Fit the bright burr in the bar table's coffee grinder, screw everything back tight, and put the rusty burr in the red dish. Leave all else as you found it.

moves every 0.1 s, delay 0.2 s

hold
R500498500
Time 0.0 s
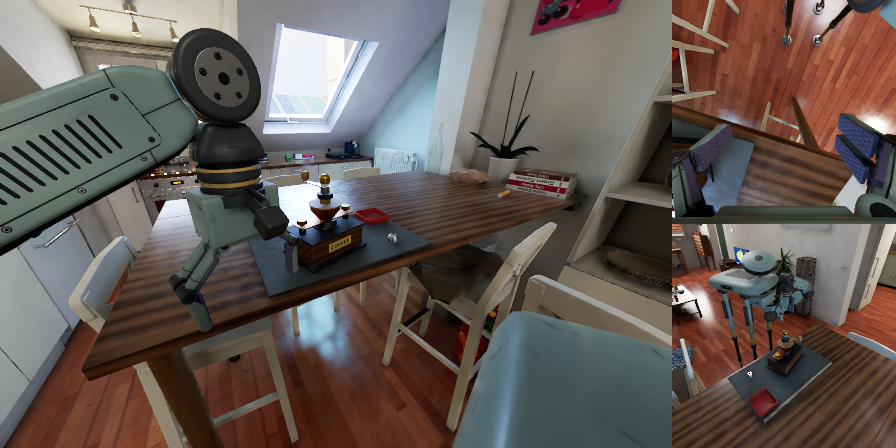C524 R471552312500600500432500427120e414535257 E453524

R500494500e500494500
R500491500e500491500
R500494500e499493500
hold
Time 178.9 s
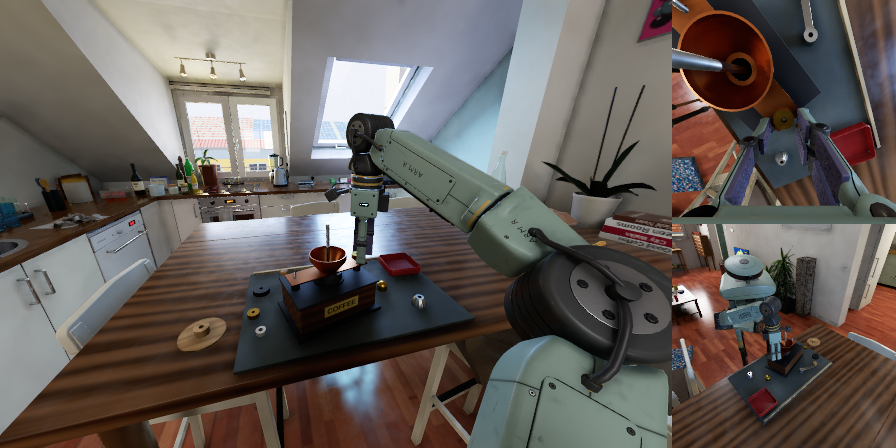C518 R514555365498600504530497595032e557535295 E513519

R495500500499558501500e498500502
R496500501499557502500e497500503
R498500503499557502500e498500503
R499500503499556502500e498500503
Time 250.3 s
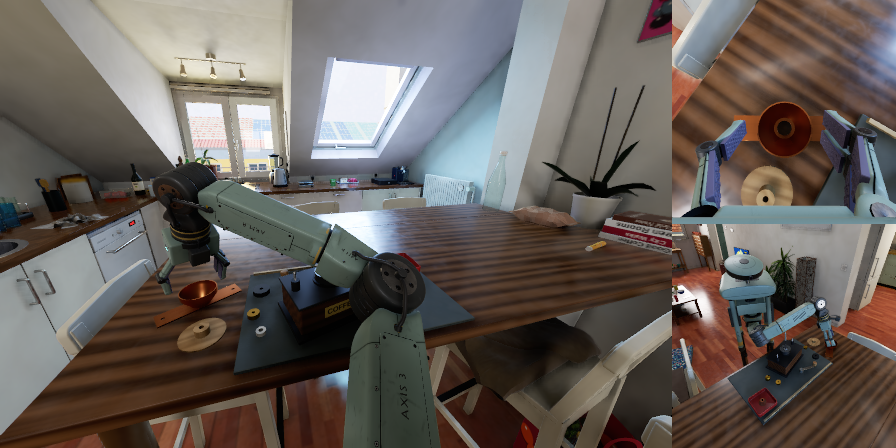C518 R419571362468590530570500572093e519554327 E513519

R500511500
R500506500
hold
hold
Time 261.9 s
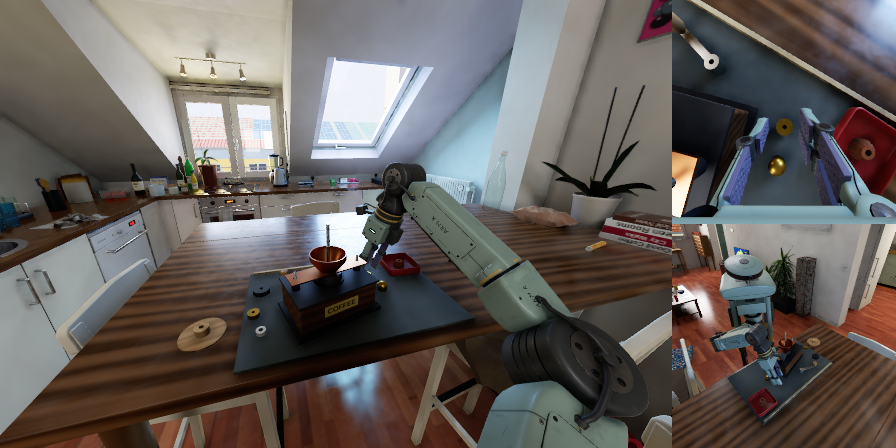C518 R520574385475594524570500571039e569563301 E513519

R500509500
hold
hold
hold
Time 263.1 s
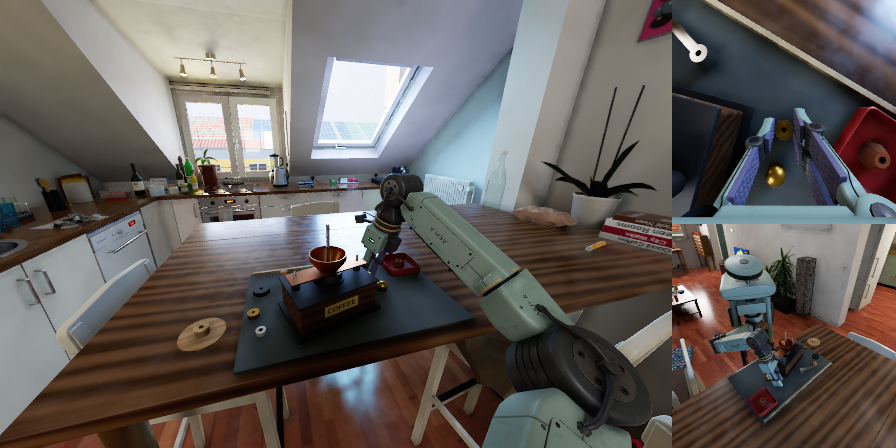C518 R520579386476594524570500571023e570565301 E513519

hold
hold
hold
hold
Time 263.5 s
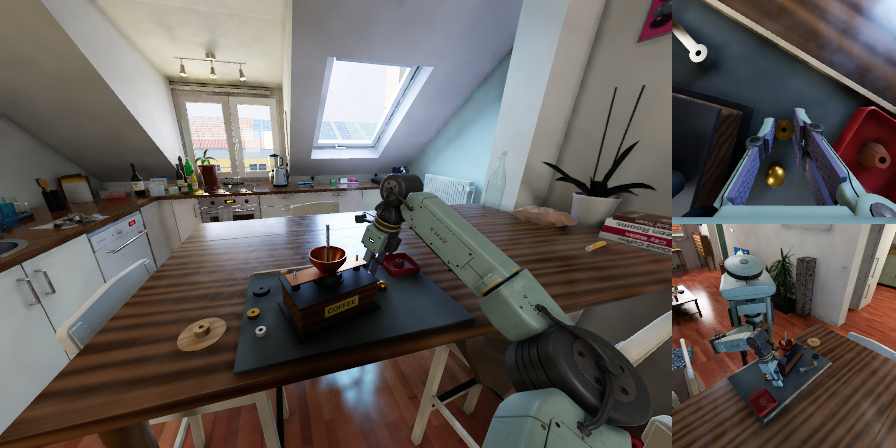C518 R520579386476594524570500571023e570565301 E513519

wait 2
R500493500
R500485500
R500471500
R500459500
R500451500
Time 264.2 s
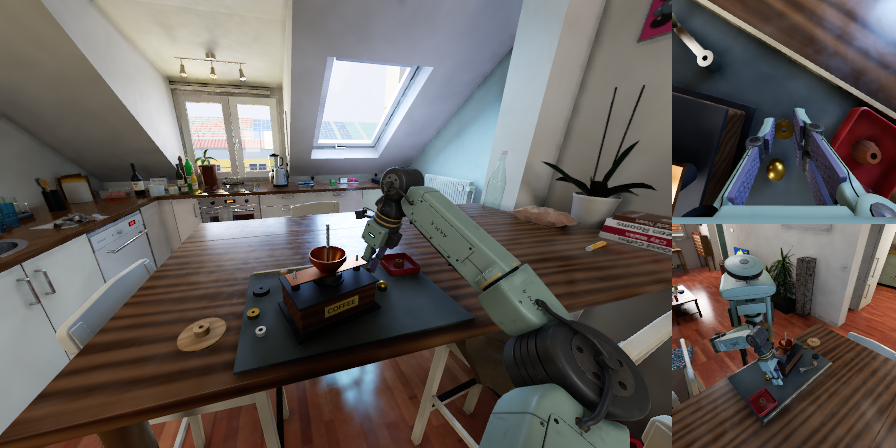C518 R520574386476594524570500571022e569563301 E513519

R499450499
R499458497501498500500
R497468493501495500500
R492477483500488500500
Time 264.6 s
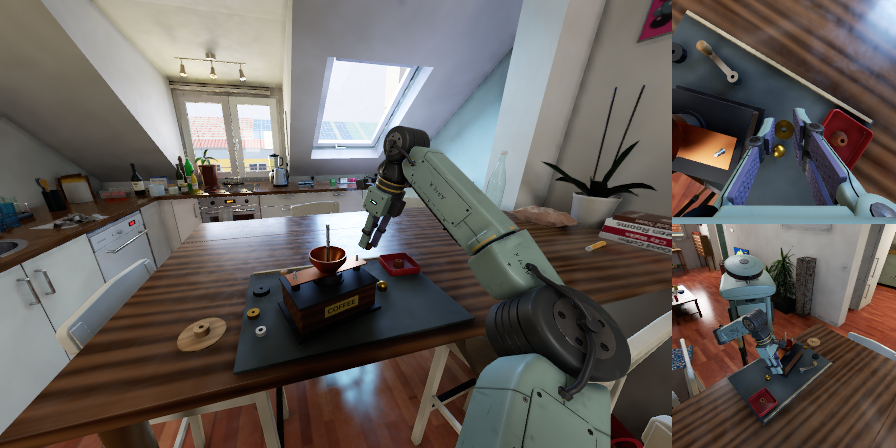C518 R520554385476594524570500571022e562551303 E513519

R487485472500480500500
R484496463500474500500
R484505461499472500500e513506491
R488510471499479500500e512505491
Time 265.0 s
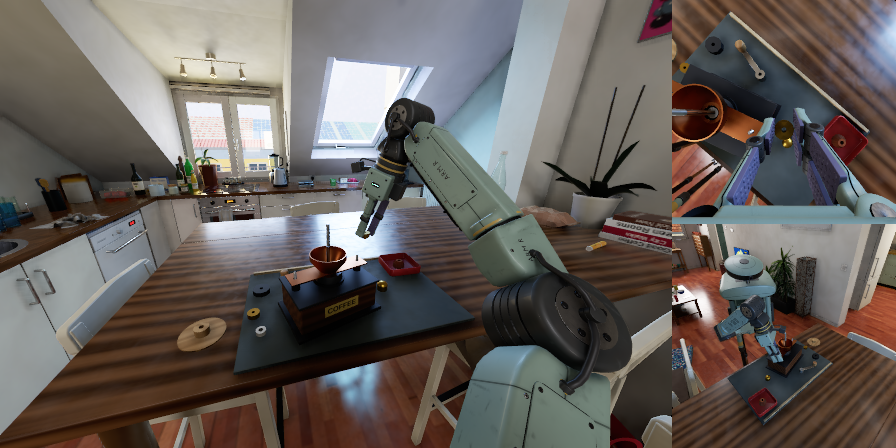C518 R516545377471594519553499585022e559547302 E513519

R492510484499488500500
R496507493
R499503498
hold
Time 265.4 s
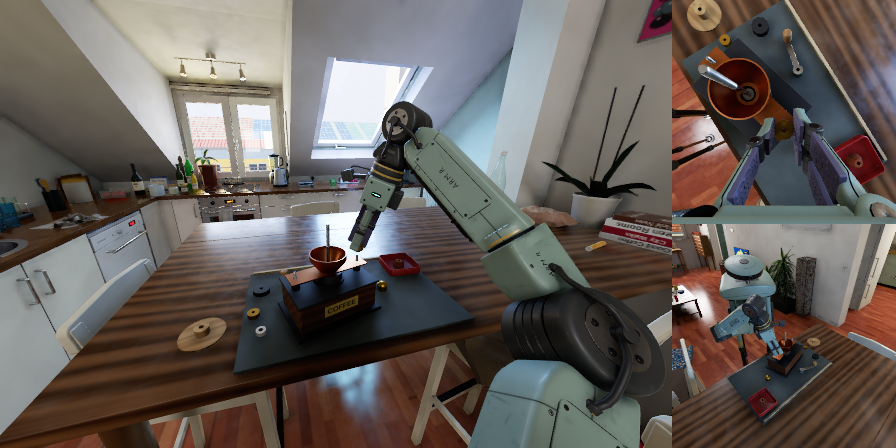C518 R511549366468594511529499596022e564549299 E513519

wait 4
R500501501
R500502501500500501500
R500503501
R500503500
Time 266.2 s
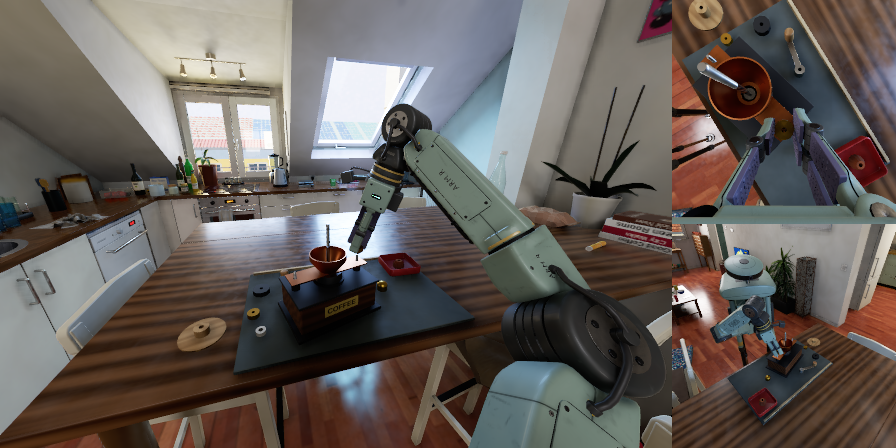C518 R511549366468594510529500596022e564550299 E513519

R500504500
R500504500
hold
hold
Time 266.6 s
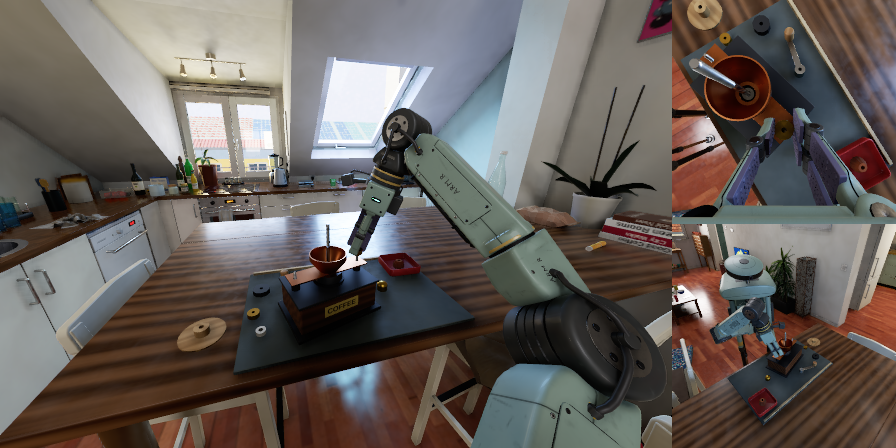C518 R511551366467594510529500596022e565551299 E513519

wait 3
R500504500
R500507500500500500510
hold
hold
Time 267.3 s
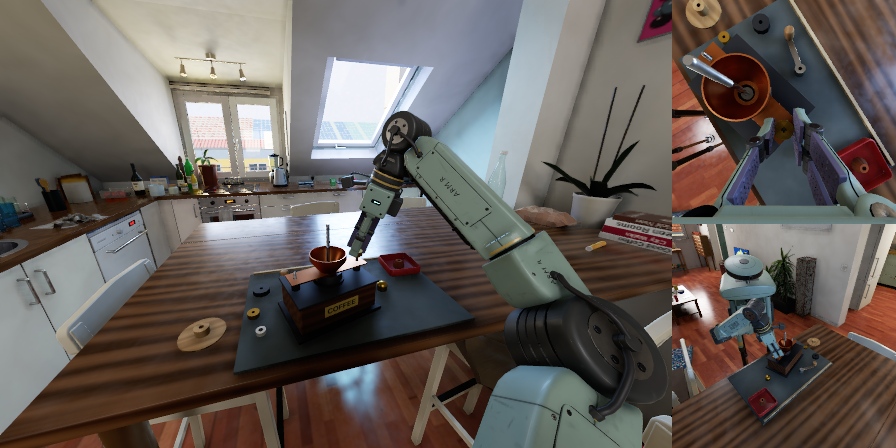C518 R511552366467594510529500596022e566552299 E513519

R500500500
R500501500499500499500
R501501500498500494500
R502501500498499489500
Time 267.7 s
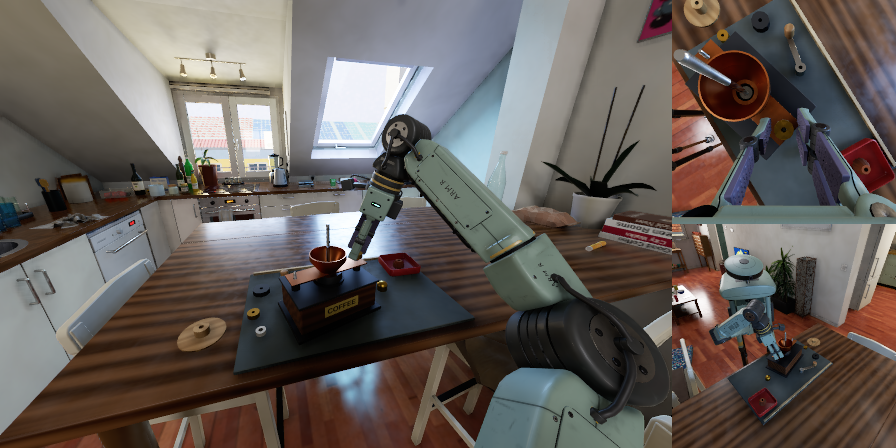C518 R511553366467594510529500596033e566553299 E513519

R500500500498492486500e484479502
R499500500498484485500e481473499
R498500500500473484500e480470496
R498501499502463485500e483474495
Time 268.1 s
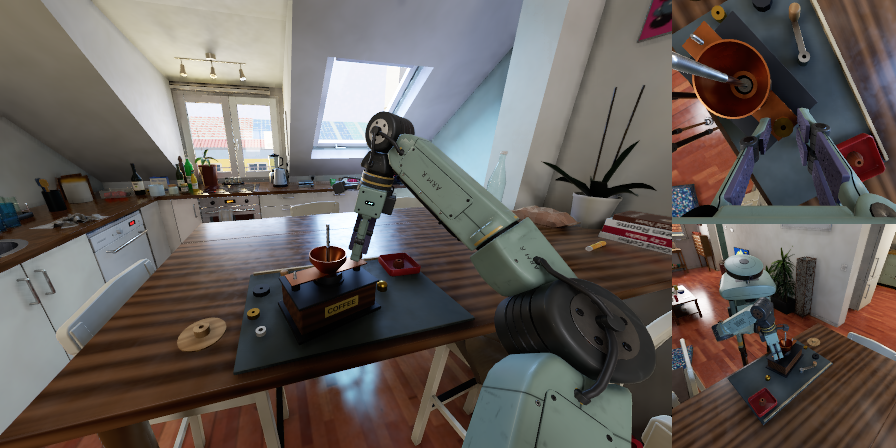C518 R512553366482598505521499598033e562547300 E513519

R497501498502458490500e491486496
R497501497502458496500e498496499
R499501498501467499500
R500501499500479500486e501501499
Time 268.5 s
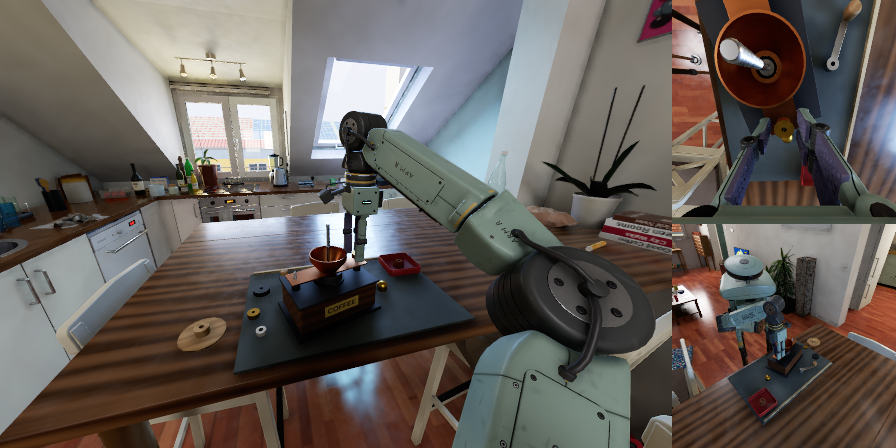C518 R511554366498600502468497595033e555537298 E513519

R500500500500498500500
R499499501500518500500
R499500502499537501500
R500500503499551502500e498495498
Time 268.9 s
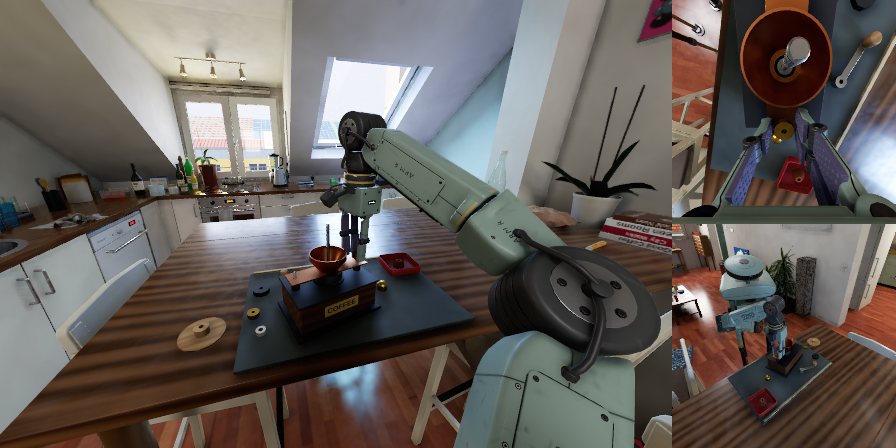C518 R510554365498600503451497587026e555537298 E513519

R500500503499558502500e499500501
R501500503499559501495e499501502
R501500503499560501500e499501502
R502500503499560502500e499501501
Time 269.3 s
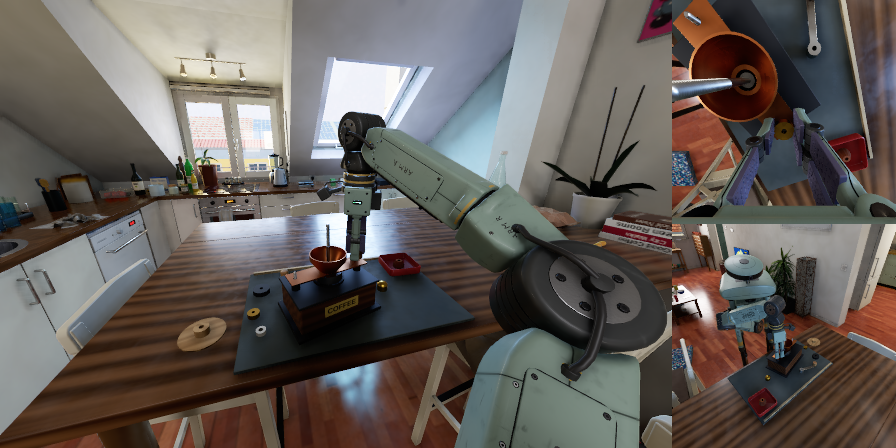C518 R510554366498600503523498597023e554535297 E513519

R503500502499559503500e500501501
R503500502499559503500e501501500
R503500501499560502500e501500500
R503500501499560502500e501500499
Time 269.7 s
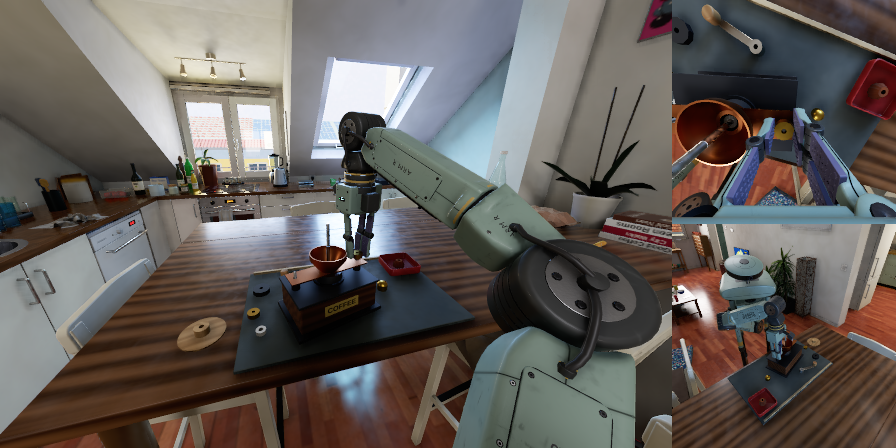C518 R511554367498600503589500545023e554535297 E513519

R504500500499559503500e502500499
R503500499499559503500e502501499
R503500499499560503500e503501498
R503500498499560502500e503500498
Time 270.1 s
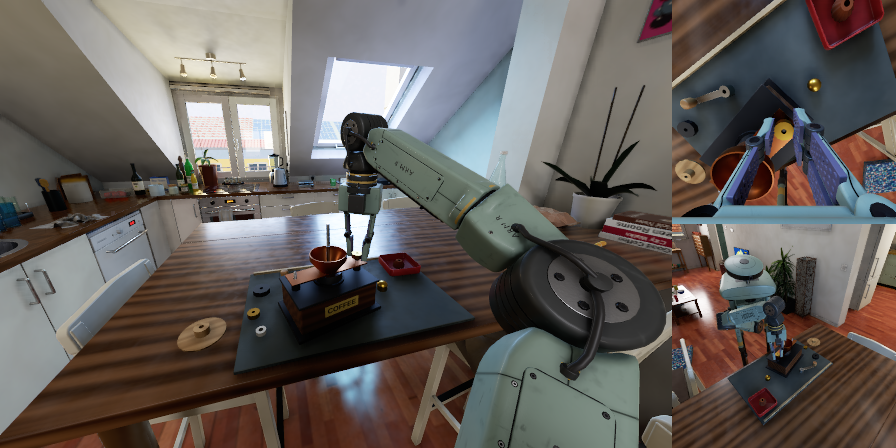C518 R512554367498600503592503460023e554535297 E513519

R502500498499559502500e503500498
R502500498499559502500e503501498
R501500497499559502500e502501498
R501500497499557502500e502500498
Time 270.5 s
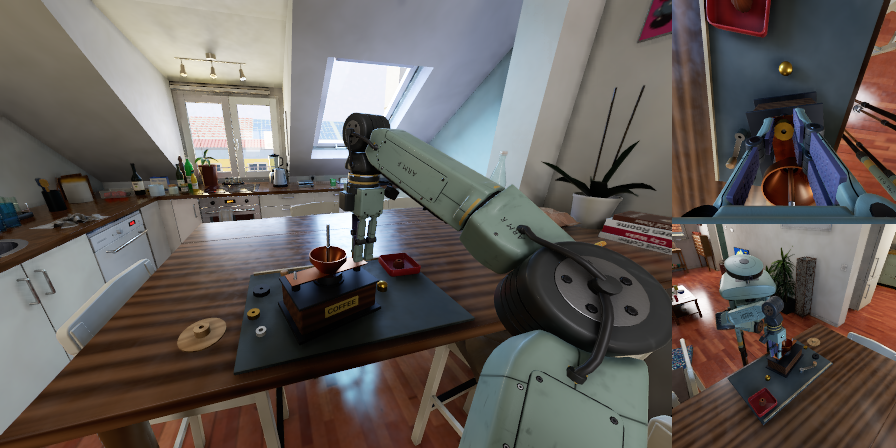C518 R513554366498600503528503404023e555535296 E513519

R500500498499544502500e501500498
R500500499499529501510
R503500499499506501509e502504502
R505500500500484500500
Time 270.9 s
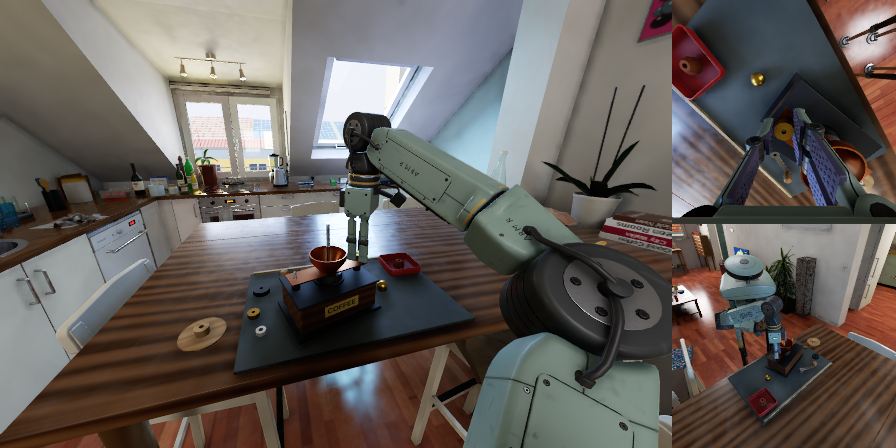C518 R513554365498600503457502410023e556535295 E513519

R504501502500462499500
R502500504501448499500e499505506
R501500505501442499500e497500503
R500499506502441498500e496498503
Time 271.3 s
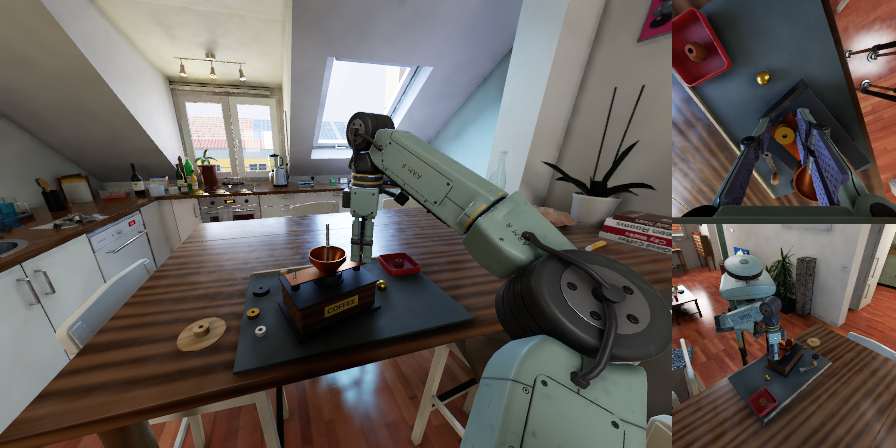C518 R514554366498600503488502401032e557537297 E513519

R497500505502442498500e496499504
R495500504501441498500e495499504
R495500503501441498500e496499503
R494499501501441498500e497500502
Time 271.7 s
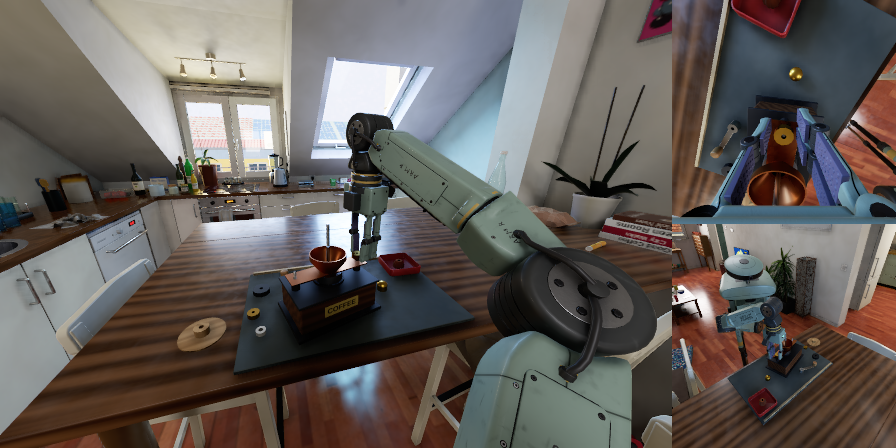C518 R514554368498600503568504427032e556538298 E513519

R495500499501441499500e499500501
R496500498501445499500e500500500
R498500498501465499500e501500499
hold
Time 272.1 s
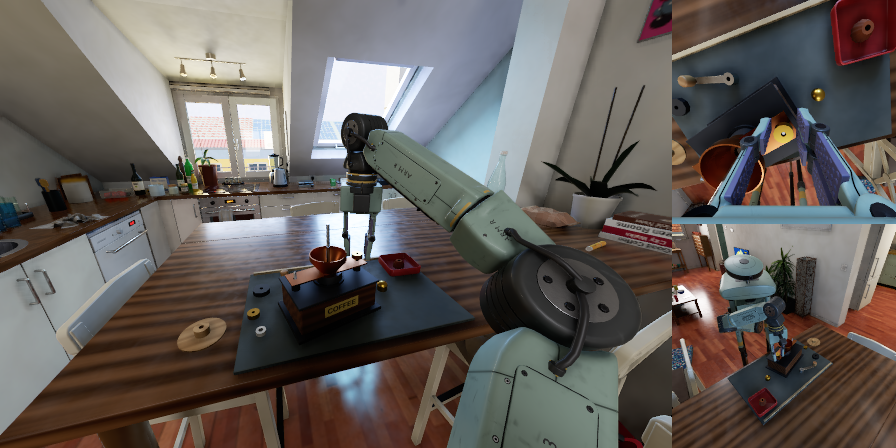C518 R512554368498600502600502505032e554537300 E513519

R500500500500498500500
hold
hold
R499500498501476500500e501500499
R499500496501452499500e502500498
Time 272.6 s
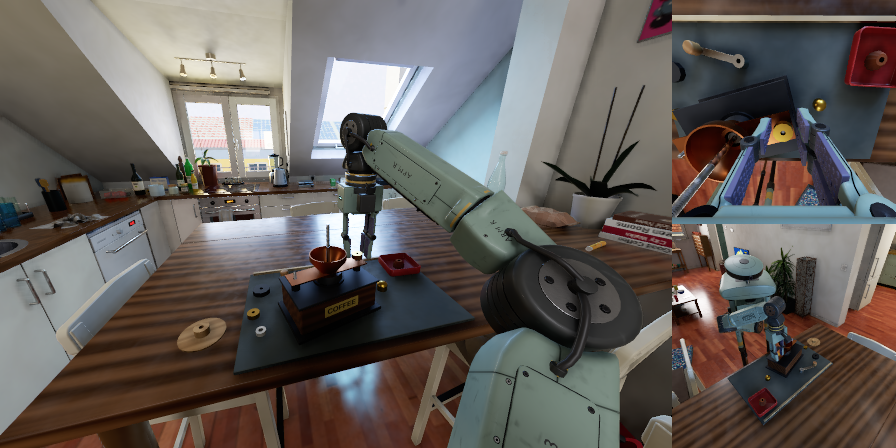C518 R511554368498600503597501526032e554537300 E513519

R500500496501443498500e502500498
R501500497501441498500e502500498
R502500498501441499500e502500498
R502500498501440499500e502500498
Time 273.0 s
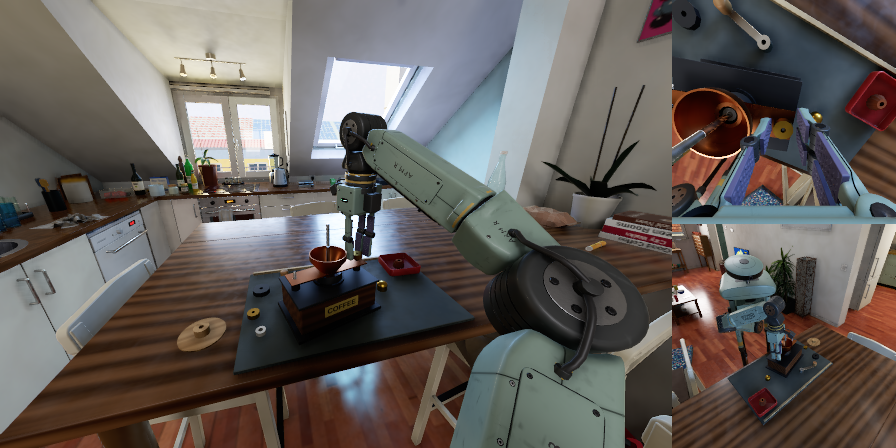C518 R511554367498600503569499573032e555537299 E513519

R499500498501441498500e501500499
R496500498501443498500e500500500
R496500498501455499500e500500500
R499500498501470499500e500500499
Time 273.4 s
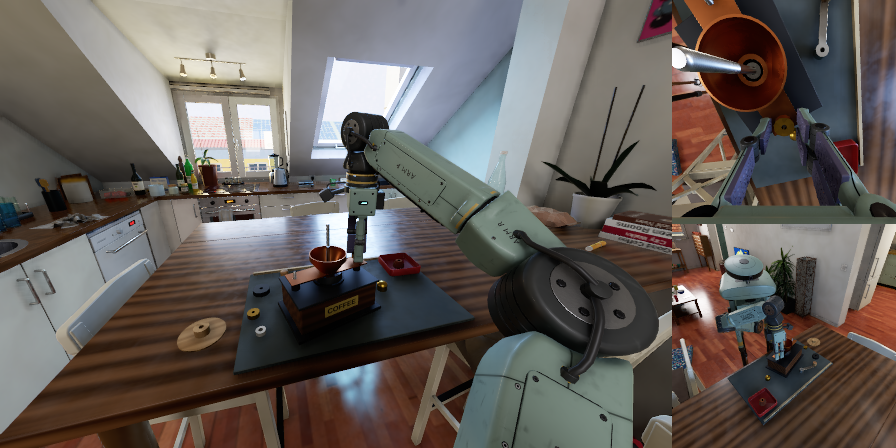C518 R511554366498600503488497599032e555537298 E513519

R501500499500485500500
R500499500500495500500
hold
hold
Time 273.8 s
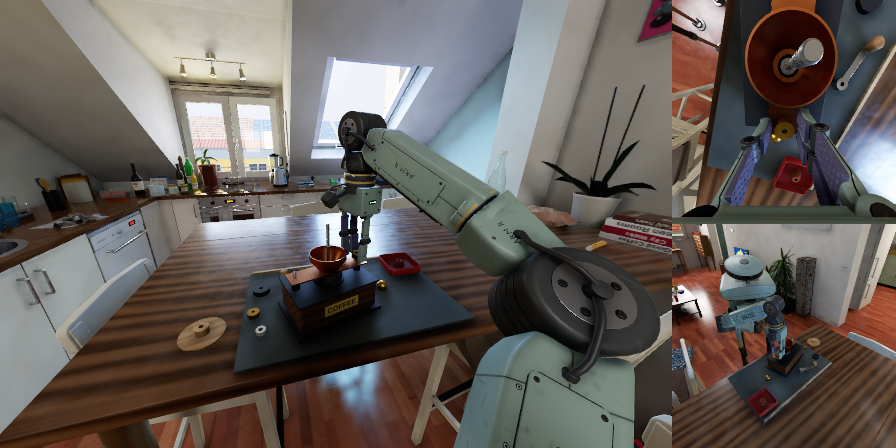C518 R511554365498600503443496582032e556537298 E513519

R499500500500510500487
R499501500500523500500
R499501501499539501500
R500500502499552502500e498495498
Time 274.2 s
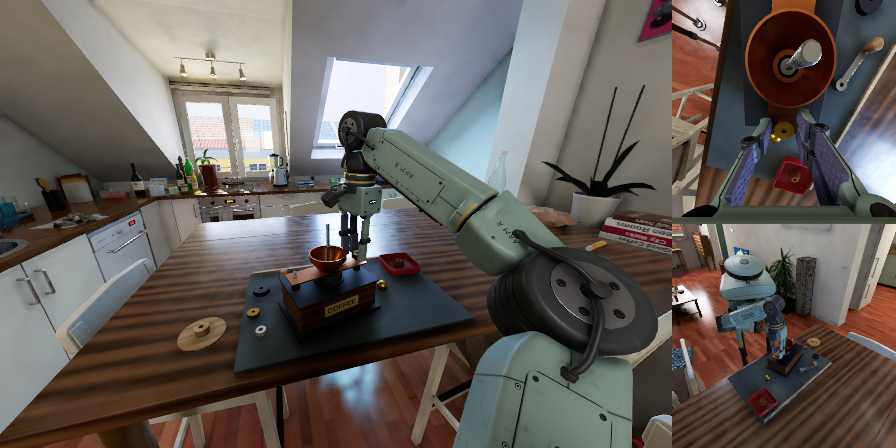C518 R510554365498600503447496584030e555537298 E513519

R500500503499559502500e499499501
R501500503499559502494e499501502
R501500502499559502500e499500501
R502501502499558502500e499500501
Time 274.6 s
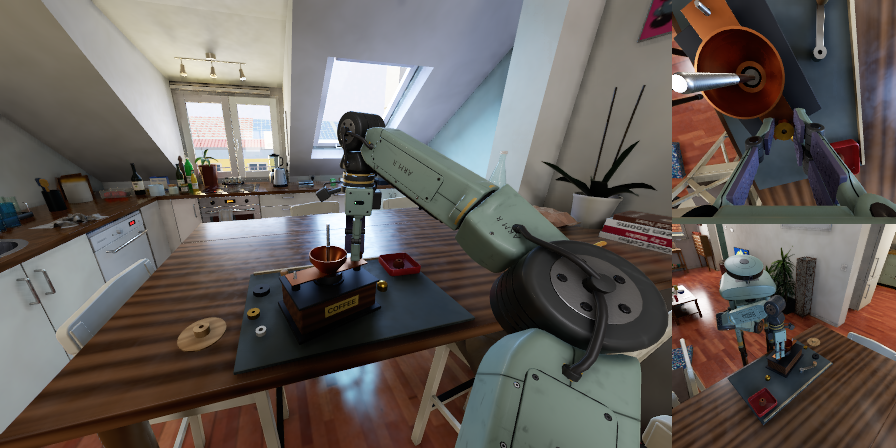C518 R510554366498600503513497599024e554535297 E513519

R503501502498559502500e499500501
R503501501498558502500e500501501
R503501500498559502500e501501500
R503501500499560502500e502501500
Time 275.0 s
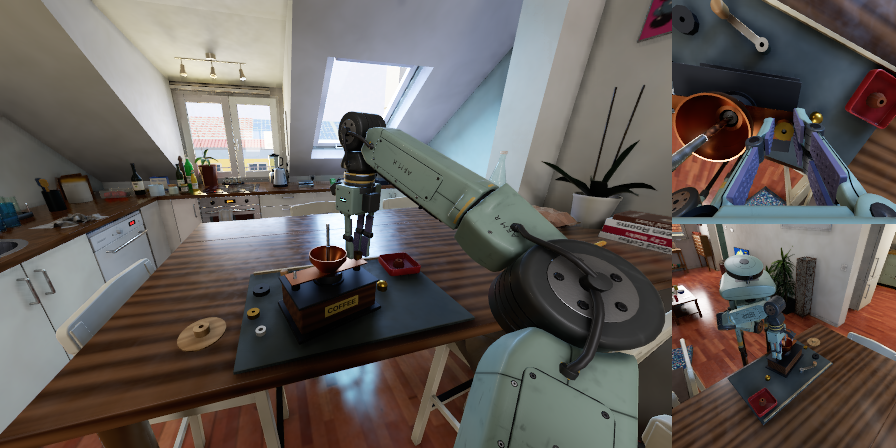C518 R511554367498600503585500553023e554535297 E513519

R503501499499559502500e502501499
R503501499498559502500e501500499
R502501498498559502500e501500499
R502501498499559502500e503501498
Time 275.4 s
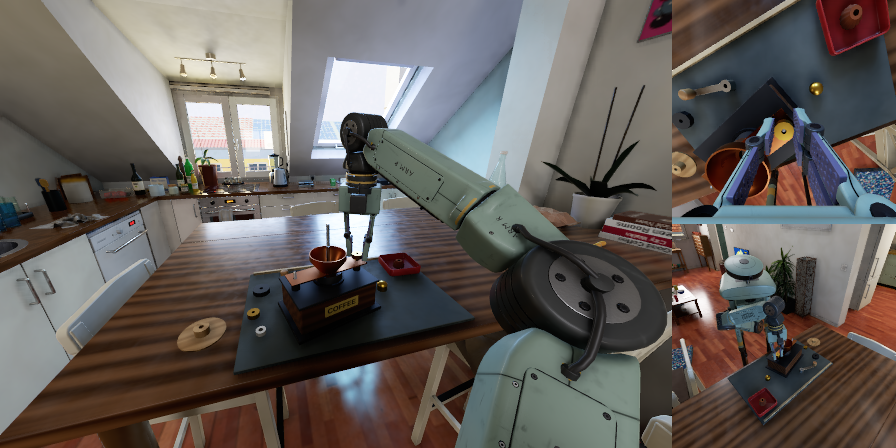C518 R512554367499600504595502470023e555535297 E513519

R502501497499559502500e504501497
R501501497499559503500e504501497
R500501497499560502500e503501497
R500501497499556502500e503501498
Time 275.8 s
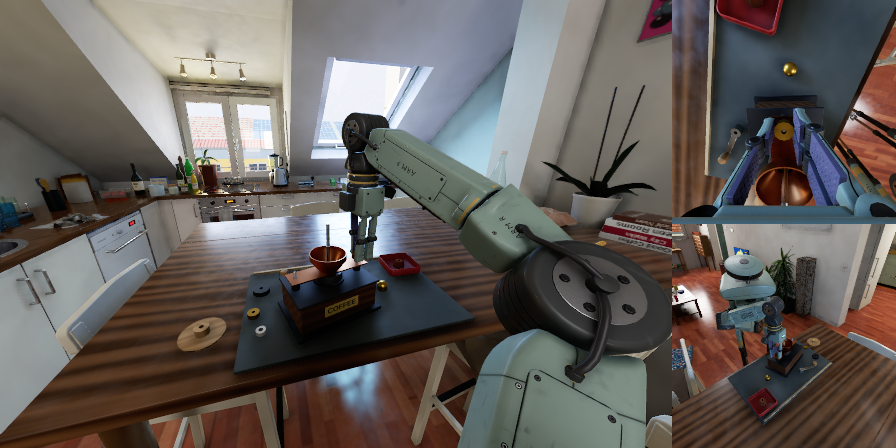C518 R513554367499600503538503408023e555535296 E513519

R500501498499545501500e502501498
R500501498499530501510
R502501498500506500509e503504501
R504501499500484500500
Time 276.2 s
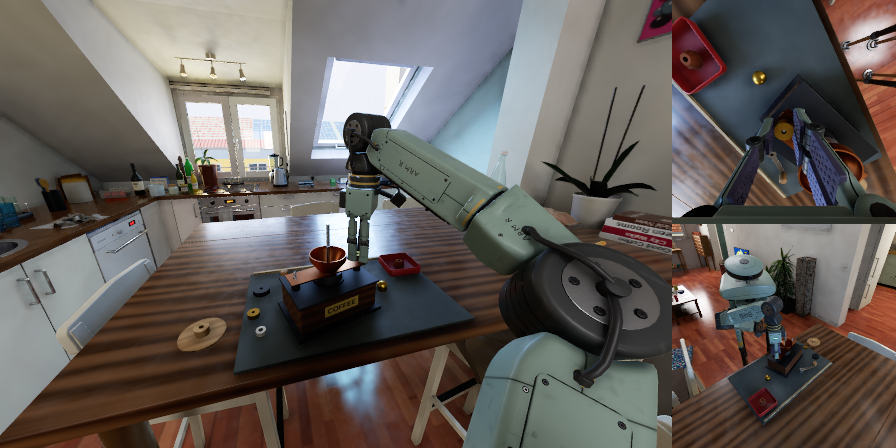C518 R513554365498600503461502408023e556535295 E513519

R504500502500463499500
R503499505501448499500e499505506
R501500506501442498500e497500504
R500500506501440498500e496499503
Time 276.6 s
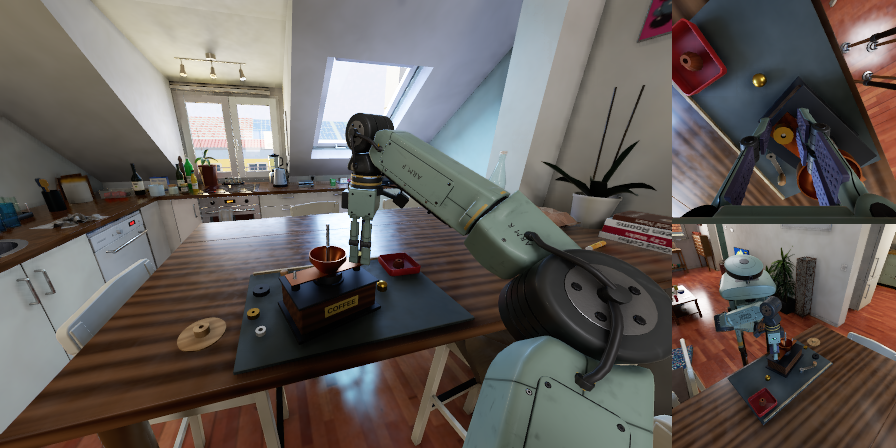C518 R514554365498600503478502403032e557538297 E513519

R497500505501441498500e495499504
R495499505501441498500e494499504
R495499503501441498500e496499503
R495500501501441499500e498500502
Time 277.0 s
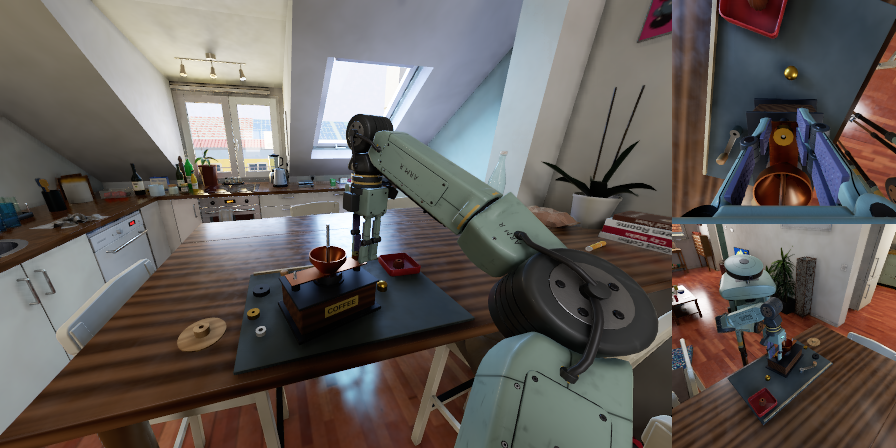C518 R514555368498600503560503420032e555538299 E513519

R495500499501440499500e500500500
R495500497501440499500e500500500
R496500496501440498500e501500499
R498500496501441498500e502501498
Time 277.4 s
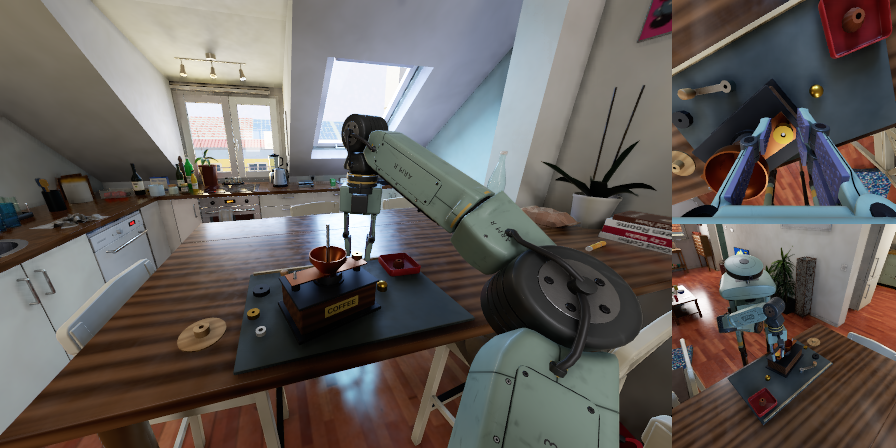C518 R512554368498600502600502493032e554538300 E513519

R500500496501441499500e503500497
R501500496501441499500e503500497
R502500498501441498500e502500498
R502500498501440498500e501500499
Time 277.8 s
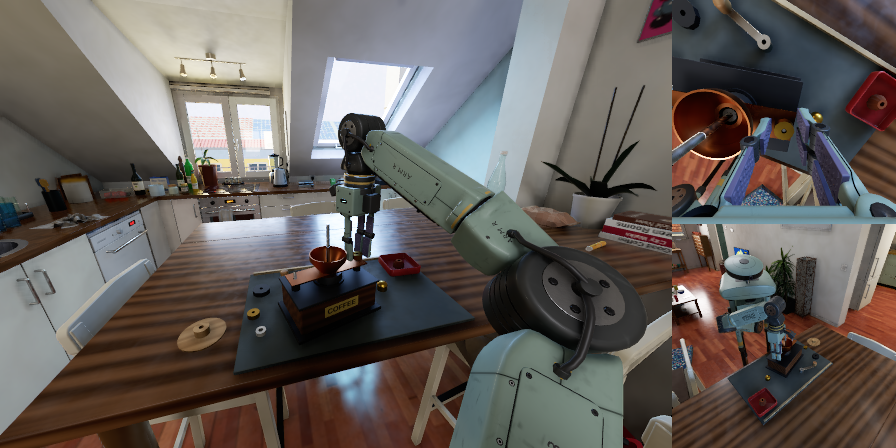C518 R511554367498600503569499573032e555538299 E513519

R499500498501442499500e501500499
R497500498501444499500e500500500
R497500498501454499500e500500500
R498500499500469499500
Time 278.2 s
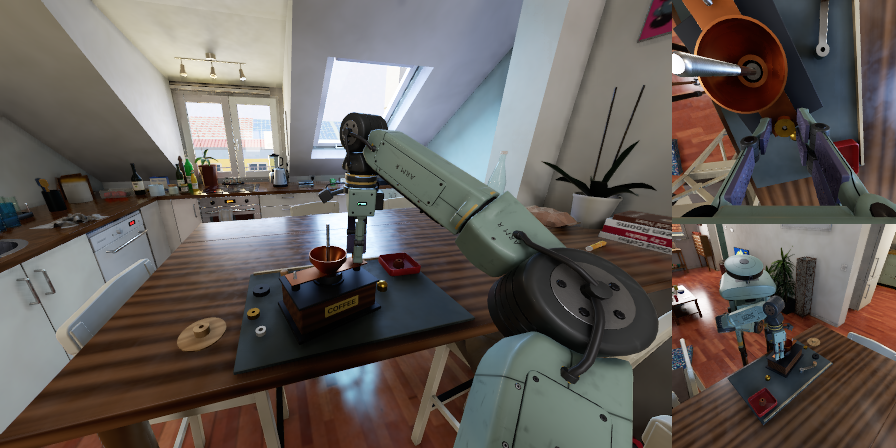C518 R511554366498600503489497599032e556538298 E513519

R500500499500485499500
R500500500
hold
R500500500500500500500
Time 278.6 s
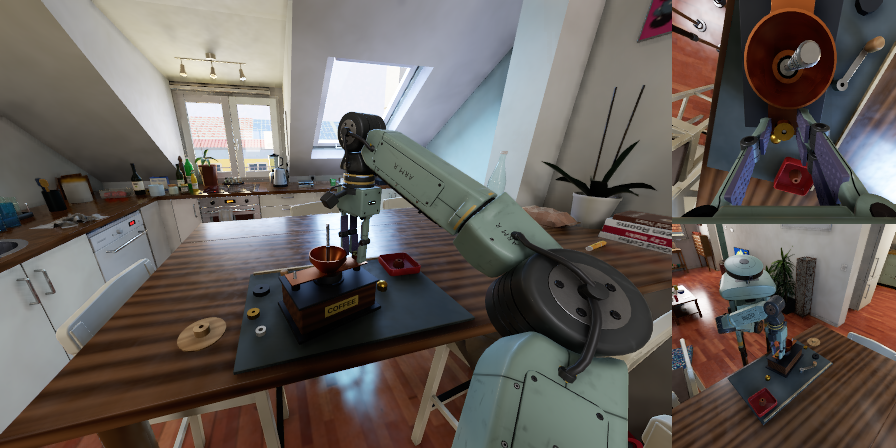C518 R510554365498600503443497582032e556538299 E513519

R500500500
R500500500500502500487
R500500501500510501500
R500500501500521501500e499492494
R500500502500538501500
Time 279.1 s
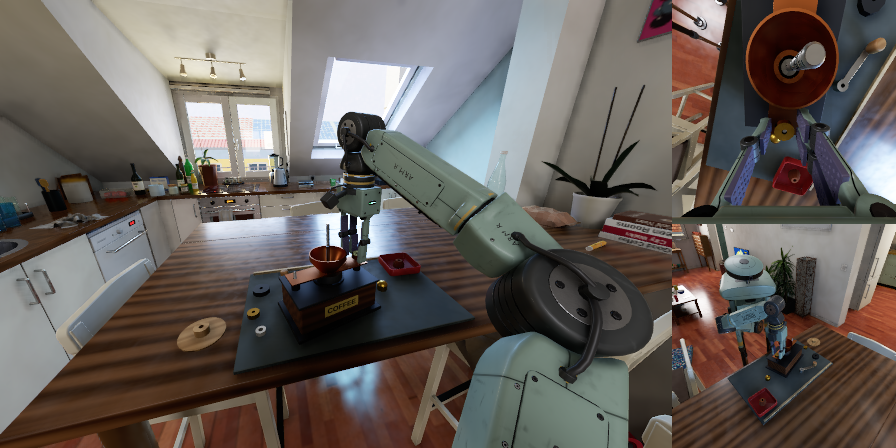C518 R510554365498600503443497582032e556538299 E513519

R500499503499552502500e497493496
R500499503499559502500e498499501
R501500503499559502493e498500502
R501500503499558501504e499500501
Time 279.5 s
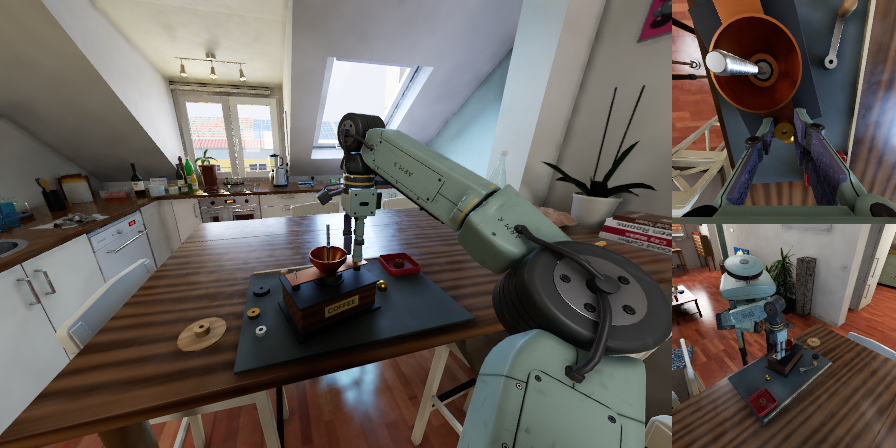C518 R510554366498600503491497600025e555535297 E513519

R502500502499559502500e499500502
R502500502498559502500e499500501
R503500502498558503500e499501501
R503500501499558503500e501501501
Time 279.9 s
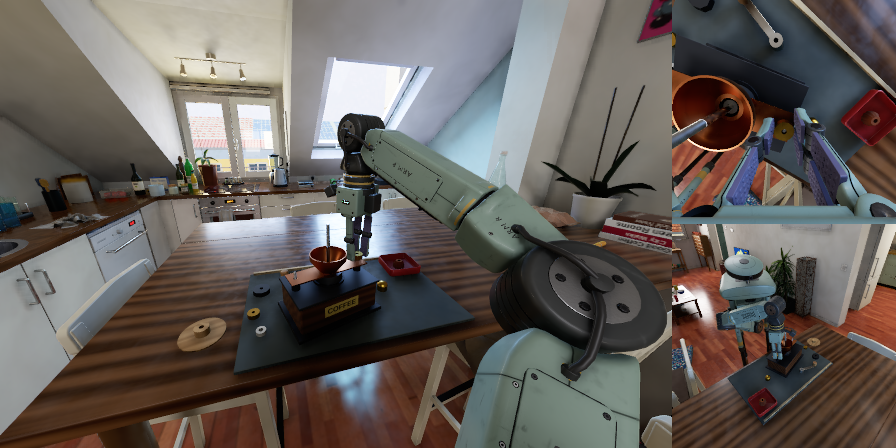C518 R511554367498600504571498570024e555535297 E513519

R503500500499558503500e502501500
R503500500498560503500e501500499
R503500499498559503500e501501499
R503500499499559502500e502501499
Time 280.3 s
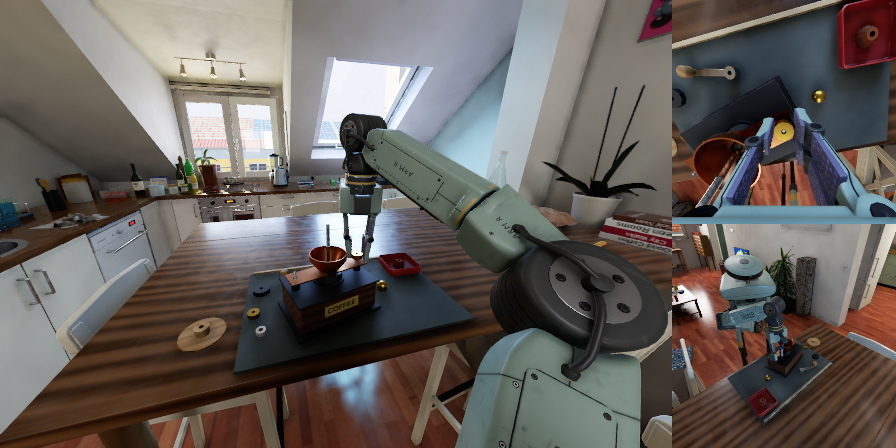C518 R512554367499600504600502491024e555535297 E513519

R502500498499559502500e503501498
R502500497500559503500e505501497
R501500497500560503500e504501497
R501500497499559502500e503500497
